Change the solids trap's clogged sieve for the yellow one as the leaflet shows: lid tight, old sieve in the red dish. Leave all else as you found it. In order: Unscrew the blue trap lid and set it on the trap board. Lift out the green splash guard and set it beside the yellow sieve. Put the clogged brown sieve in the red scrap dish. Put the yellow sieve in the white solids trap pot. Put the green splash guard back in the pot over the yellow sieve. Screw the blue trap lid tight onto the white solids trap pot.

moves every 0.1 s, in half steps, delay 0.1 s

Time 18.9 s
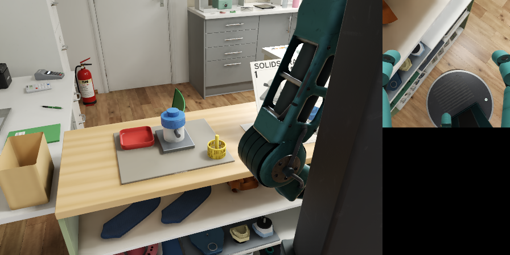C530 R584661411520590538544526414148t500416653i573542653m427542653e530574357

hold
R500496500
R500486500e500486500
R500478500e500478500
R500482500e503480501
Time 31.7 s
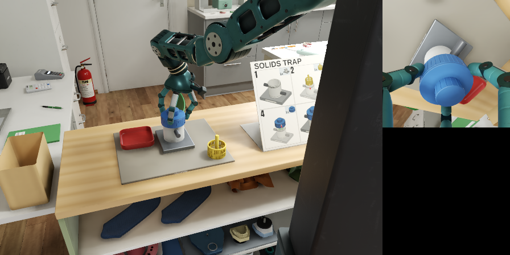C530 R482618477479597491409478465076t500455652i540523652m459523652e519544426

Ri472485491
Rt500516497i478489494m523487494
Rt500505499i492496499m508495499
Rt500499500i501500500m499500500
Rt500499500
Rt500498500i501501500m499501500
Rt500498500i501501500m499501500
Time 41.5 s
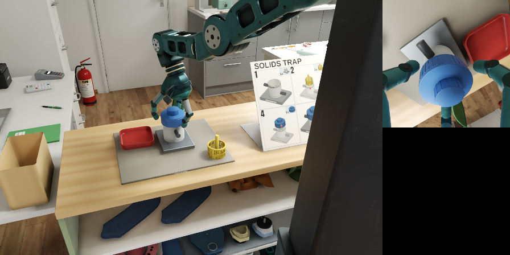C530 R482618477485597519439476576093t500446652i547527652m453527652e518541429

R498498501500606500500
R497500499500606500500
R497500499498606501500
R498500501498602501500
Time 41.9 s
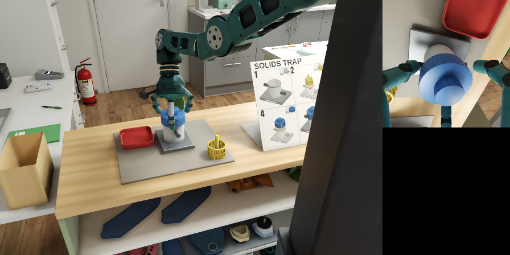C530 R481617477502597523509476597093t500446652i547527652m453527652e520541429

R501502502500582500500
R501500502500558500500
R500500500501530502500
R500500500
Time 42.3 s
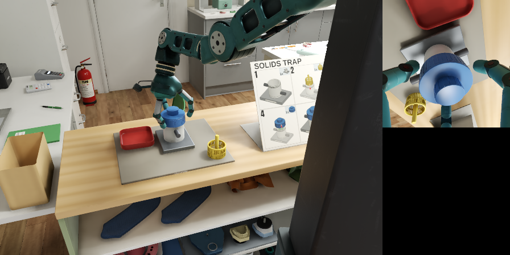C530 R482617477514597518557477579093t500446652i547527652m453527652e522544428

hold
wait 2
Rt500503500i497499500m503498500
Rt500509500i493496500m507496500
Rt500512500i490494500m511494500
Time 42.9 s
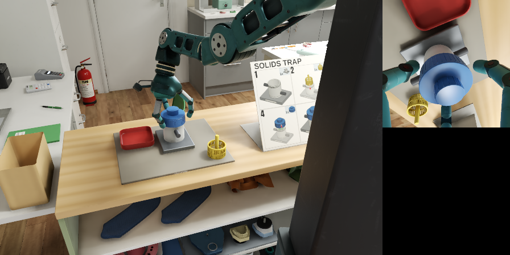C530 R481617477514597519558477578092t500446652i547527652m453527652e522545428

Rt500502500i497498500m503498500
Rt500508499i490494498m510494498
Rt500518496i478487494m521488494
R500500500500496500500t500524495i471483491m529483491
R500498500500478500500i472484491m527484491
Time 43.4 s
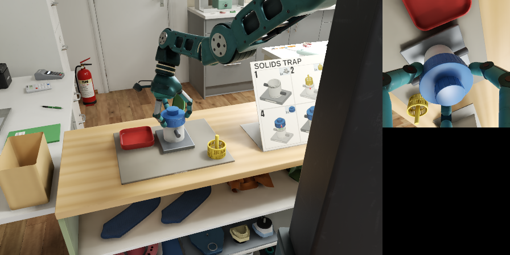C530 R481617477513597519558477578077t500452652i541523652m460523652e522545428

R503498501500456500500t500523495
R503498501502428499500
R503498501502406499500
R503496501502394499500
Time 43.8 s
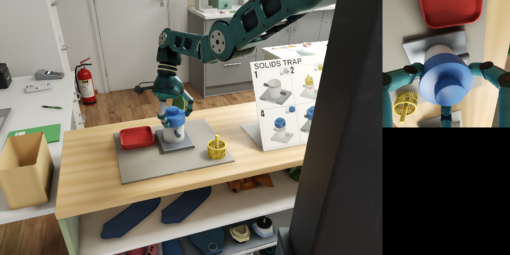C530 R482617477507597521532477592076t500453652i540523652m461523652e521543429

R504496502502392499500
R504496502502394499500
R504496502502394499500
R504496502502392499500
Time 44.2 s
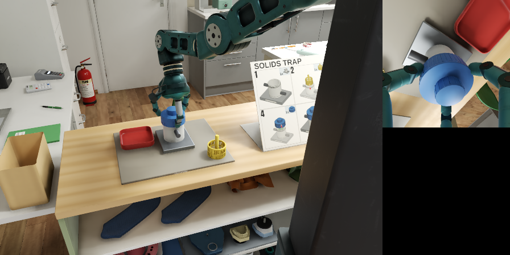C530 R482617477490597520459477589076t500453652i540523652m461523652e519540430

R502496503503392501500
R502496503501392502500
R502496503501394502500
R501496504503394501500
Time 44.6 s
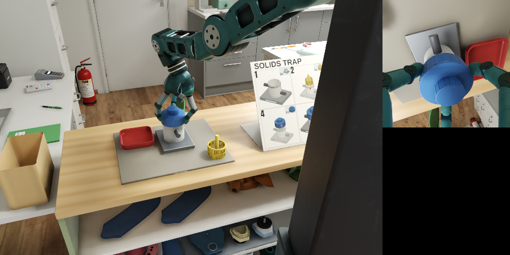C530 R482617477478597507409477535076t500453652i540523652m461523652e518541429

R499494503503392501500
R499494503501392502500
R499494503501392502500
R499494503501394502500
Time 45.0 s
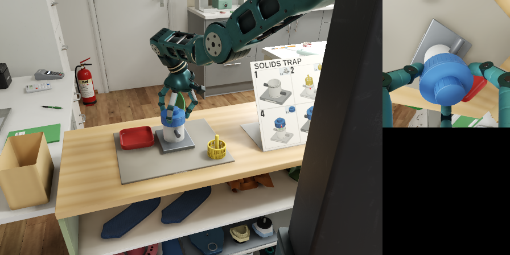C530 R482617477480597490411477461076t500453652i540523652m461523652e519544426

R499494503501394502500
R498494501499392503500
R498494501499392503500
R498494501499394503500i473483491
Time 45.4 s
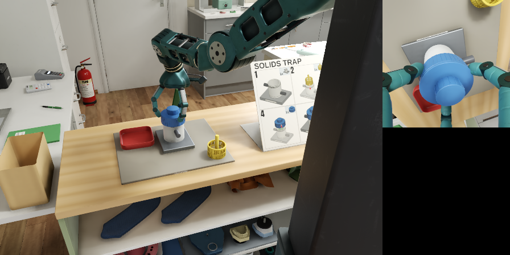C530 R482617478492597479464477410076t500453652i540523652m461523652e521549423

R500492500499398503500i473483491m527484491
R500492500498416501500i473483491
R500492500498440501500i473483491
R501494502498470501500i473483492m526484492
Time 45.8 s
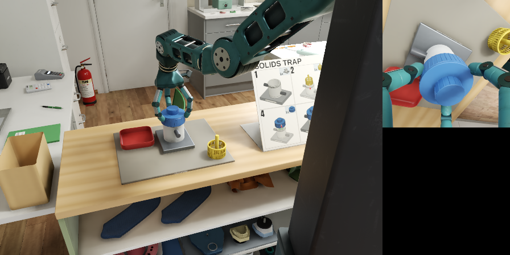C530 R481617478508597479531477408076t500453652i540523652m461523652e523551422

R502500499498490501500i473483492m526484492
Ri473483492m526484492
Ri473483492m526484492
R502498499i473483492m526484492
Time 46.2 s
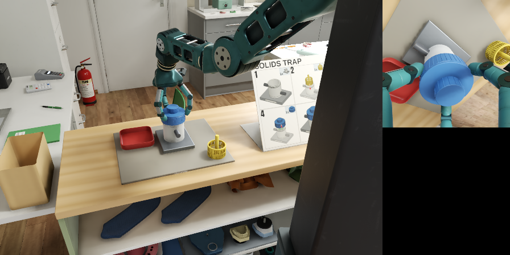C530 R481616478511597480544477413076t500453652i540523652m461523652e524551422

R502482499i473483492m526484492
R502460499i473483492m526484492
R498438494i473482492m526484492
R493428483498504501500i473482492m526484492
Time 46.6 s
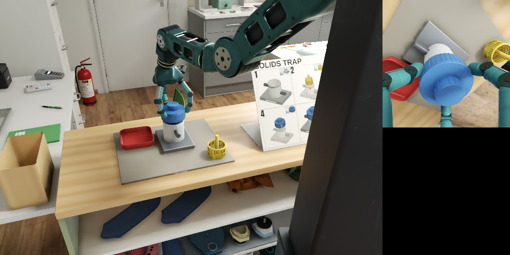C530 R482612478511597480543477413076t500453652i540523652m461523652e524551422

R478450452498510501500i473482492m526484492
R463486421500516500500i473482491m526484491
R458528405499518498500i473482491m526484492
R458554410499518498500i473482491m526484492
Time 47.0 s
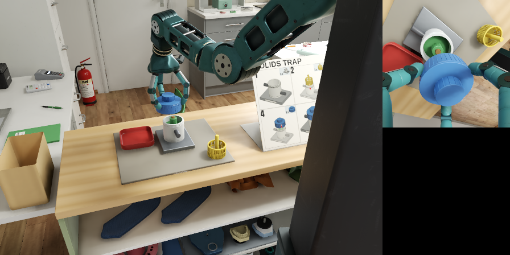C530 R477602469508598479538478410076t500453652i540523652m461523652e523554417

R462572419499516498500i473482492m526484492
R466582429500516500500i474482492m526484492
R471590440500514500500i474482491m526484492
R478592450498510501500i474482491m526484492
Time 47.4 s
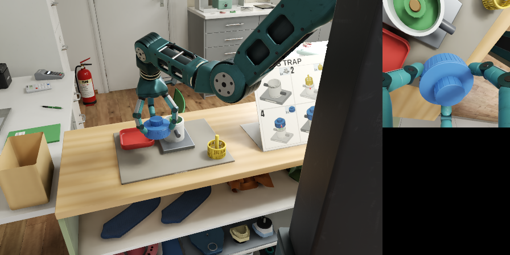C530 R469616452506597478526477406076t500453652i540523652m461523652e522560406

R486582468498506501500i474482491m526484492
R493568483i474482492m526484492
R497544495i474482492m526484492
R500526500i474482491m526484492
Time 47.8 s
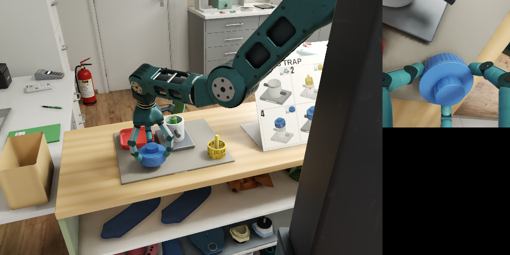C530 R466633444505597477521476405076t500453652i540523652m461523652e520560403

Ri474482491m526484492
Ri474482491m526484492
R500500500i474482491m526484492
Ri474482492m526484492
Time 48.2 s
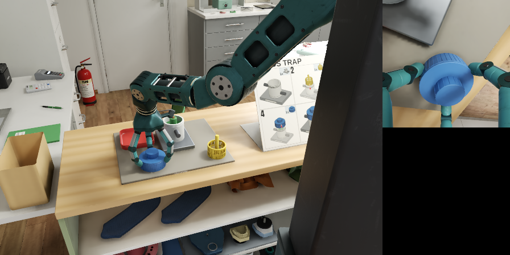C530 R466637444505597477522477405076t500453652i540523652m461523652e519559404

Ri474482492m526484492
R500500500t500517497i480486495m520487495
Rt500506499i493495499m507496499
Rt500499500i501500500m499500500
Rt500499500
Rt500499500i501501500m499501500
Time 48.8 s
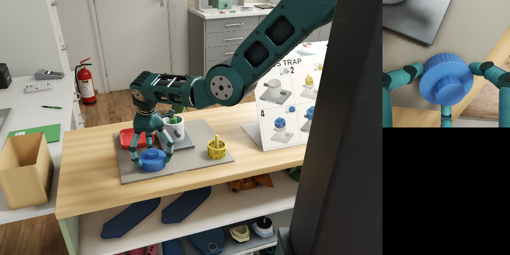C530 R466637444505597477522477405080t500452652i542524652m459524652e519559403

Rt500498500i501501500m499501500
Rt500495500i504503500m495503500
Rt500494500i505503500m493504500
Rt500496500i504502500m495503500
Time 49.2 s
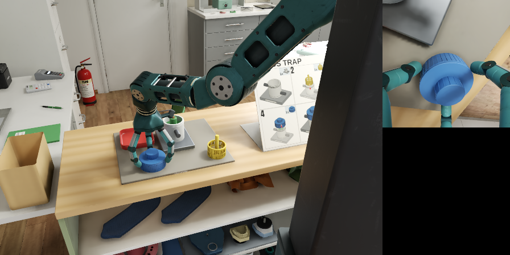C530 R466637444505597477522477405087t500448652i545526652m456525652e519559403

R500500500t500499500m498501500
R500498500
R500484500
R500468500
R500456500
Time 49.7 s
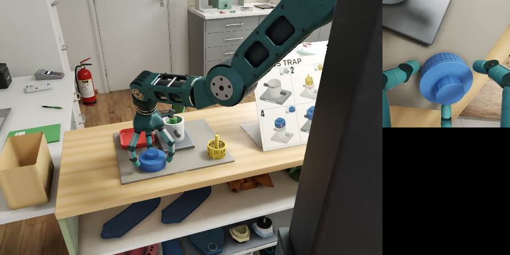C530 R466636444505597477522477405093t500445652i547527652m453527652e519560403

R502450503502500499500
R508442516504500499500
R518436534506500501500
R528438556509500503500
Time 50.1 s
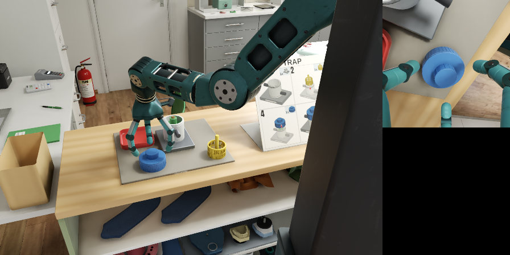C530 R466625445505598479522479405093t500446652i547527652m453527652e521561402

R538446574514500503500
R542458583516500502500
R544466586517500503500
R542476583517500503500
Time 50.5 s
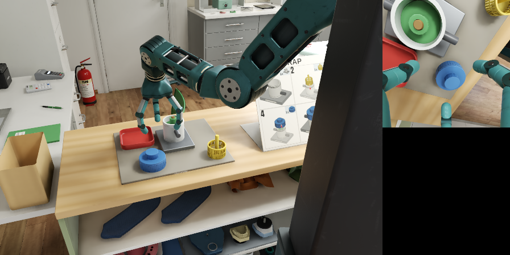C530 R473614460503599488522488403093t500446652i547527652m453527652e525562406

R538486574517500503500
R526496557511500502500
R517504537508500502500
R508506516
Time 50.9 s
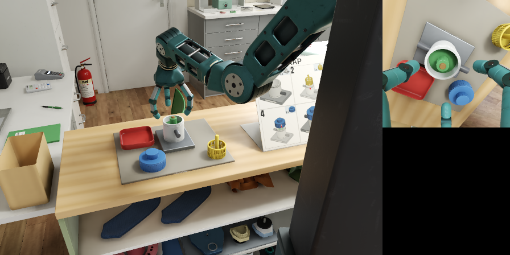C530 R481611475500600498522498402093t500446652i547527652m453527652e528561410

hold
hold
hold
R498502501t500506500i495497500m505497500
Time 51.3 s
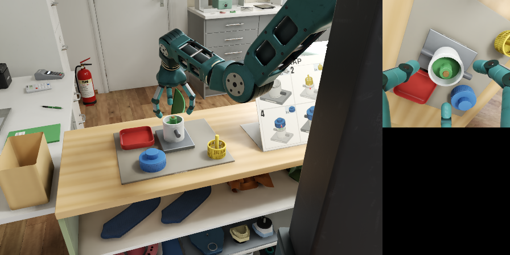C530 R482612477500600500522500402093t500446652i547527652m453527652e529561411

R498506501t500512500i490494500m510494500
R500508500t500512500i489494500m511494500
R500510500t500512500i490494500m510494500
R500512500t500511500i490494500m510494500
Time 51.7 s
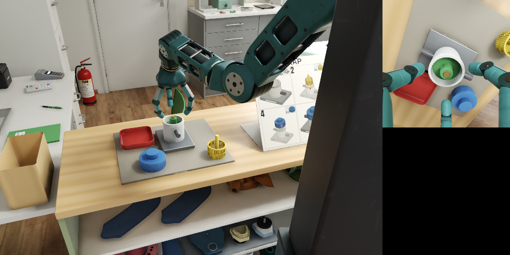C530 R482613477500600500522500402073t500456652i539523652m461523652e529561411

R500512500t500511500i490494500m510494500
R500510500t500511500i490494500m510494500
R500510500t500510500i490494500m510494500
R500510500t500505499i493496498m507496498
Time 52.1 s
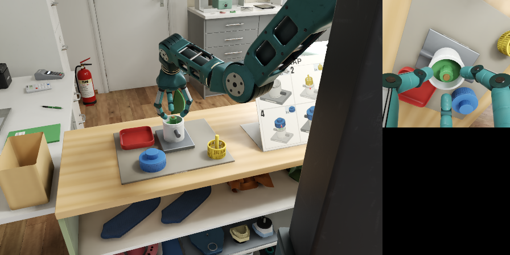C530 R482615477500600500522500402046t500470652i527516652m472516652e529562411

R502512499t500501500i499499500m501500500
R500510500t500501500i499499500m501499500
R500510500t500509497i489494496m510494496
R500508500t500501501i499500501m501500501
